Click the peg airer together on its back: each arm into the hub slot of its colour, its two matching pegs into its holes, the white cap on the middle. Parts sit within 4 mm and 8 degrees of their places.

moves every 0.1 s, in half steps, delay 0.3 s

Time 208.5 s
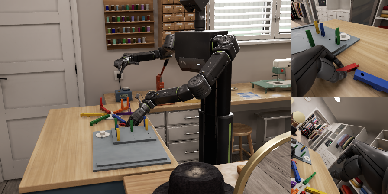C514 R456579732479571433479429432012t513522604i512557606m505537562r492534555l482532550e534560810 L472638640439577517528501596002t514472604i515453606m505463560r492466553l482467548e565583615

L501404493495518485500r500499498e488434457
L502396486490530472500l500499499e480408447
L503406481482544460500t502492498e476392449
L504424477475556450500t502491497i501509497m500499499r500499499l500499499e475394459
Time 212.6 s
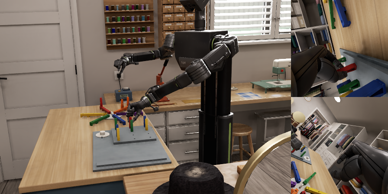C514 R456579732479571433479429432012t513522604i512557606m505537562r492534555l482532550e534560810 L477626622471559424593499464003t514473605i513453606m506463556r491465549l482466545e561562603

L503494500t500501500i500499500
Lt500502500i500499499
L503494500t500503500i500499499
L503494500t500503500i500497499
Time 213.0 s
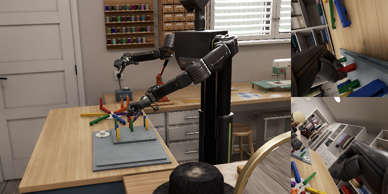C514 R456579732479571433479429432012t513522604i512557606m505537562r492534555l482532550e534560810 L477625622471559424593499464004t514473605i513451607m506463556r491465549l482466545e561562603

L503484500t500506500i499491499m500500502r500500502l500500501
L503472500t499503500m500501503r500502503l500500502
L503452500t499500500i499495500m500501503l500500503
L503438500m500501503r500501503
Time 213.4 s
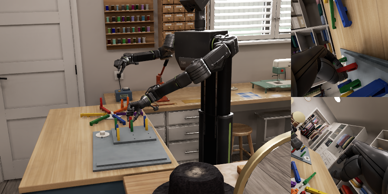C514 R456579732479571433479429432012t513522604i512557606m505537562r492534555l482532550e534560810 L477625622471559424593499464008t514477605i513450606m506463556r491465550l482466545e561562603

L503436500m500501503
L504448501m500500502l500500501
L503466500m500500502r500500502
hold
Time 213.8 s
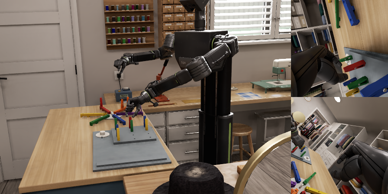C514 R456579732479571433479429432012t513522604i512557606m505537562r492534555l482532550e534560810 L477618622471559425593499464012t513478605i512443606m506464560r491467553l482466548e562558601

Lm500499501
Ll500501501
hold
hold
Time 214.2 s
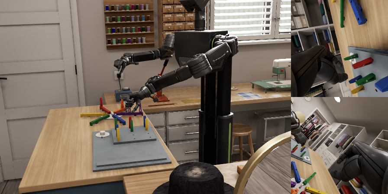C514 R456579732479571433479429432012t513522604i512557606m505537562r492534555l482532550e534560810 L477612623471559424593499464012t513478605i512443606m506464562r491467555l482466549e562555600

L510490498504500498500l501500501e503488494
L521480497511504497500e513474482
L548456495528510493500
L579432493549514490500
L618412488570516485500
L651398488585512483500
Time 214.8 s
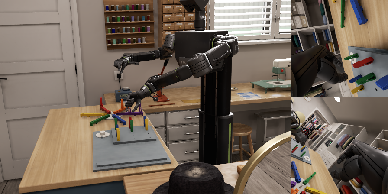C514 R456579732479571433479429432012t513522604i512557606m505537562r492534555l482532550e534560810 L478611622471560426593499464012t513478605i512443606m506463562r491467556l482467550e563553599

Re496500499 L669394488588502474500e690402434
L671394492585494466500
L651396493574490462500
L626404497563492463500
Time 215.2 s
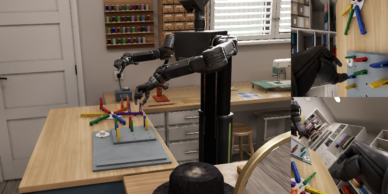C514 R456579732479571432480429432012t513522604i512557606m505537562r492534555l482532550e534560810 L497599621473585455590506457012t513478605i512443606m506463562r491467556l482467550e589539583

L586424500545494471500
L554448500527498479500
L528470501514500488500
L513486501
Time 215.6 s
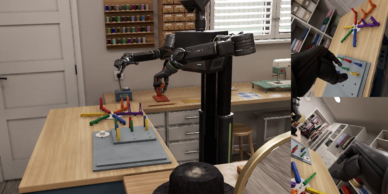C514 R457579732479571432480429432012t513522604i512557606m505537562r492534555l482532550e534560810 L518585620490599487593504463012t513478605i512443606m506463562r491467556l482467550e608529581

L507494501503500497500
L504498501
hold
L503500500
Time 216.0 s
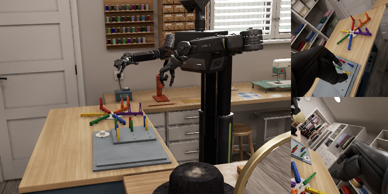C514 R456579732479571433479429432012t513522604i512557606m505537562r492534555l482532550e534560810 L525579621499600499593500464012t513478605i512443606m506463562r491467556l482467550e614526581

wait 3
L501500501
hold
hold
L503500500
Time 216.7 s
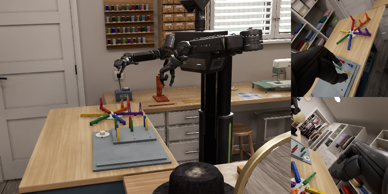C514 R456579732479571433479429432012t513522604i512557606m505537562r492534555l482532550e534560810 L525579621500600500593500464012t513478605i512443606m506463562r491467556l482467550e614526581

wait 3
R497498500504498501500
R489496501509496502500
R474494499516492506500
R461492495523486510500e438456501
R448488489529480513500e412442493
R438486476535476515500e391432483
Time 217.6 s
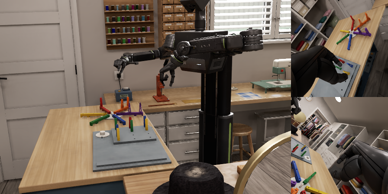C514 R456579732480572434480431431012t513522604i512557606m505537562r492534555l482532550e533560810 L525579621500600500593500464012t513478605i512443606m506463562r491467556l482467550e614526581

R427482459539472516500e375430469
R423478436541468518500e360428450
R423476409538464518500e352436429
R428480379535458518500e345444406
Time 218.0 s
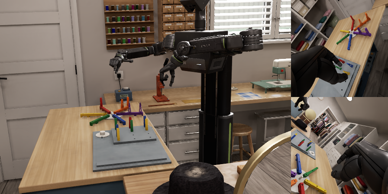C514 R447578731481581444493442419012t513522604i512557606m505537562r492534555l482532550e516549809 L525579621500600500593500464012t513478605i512443606m506463562r491467556l482467550e614526581

R438488350532456515500e346458378
R455498323526452513500e352474354 Le501502499
R476510299522452509500e365496336 Le500500500
R504524283513452504500e384520318
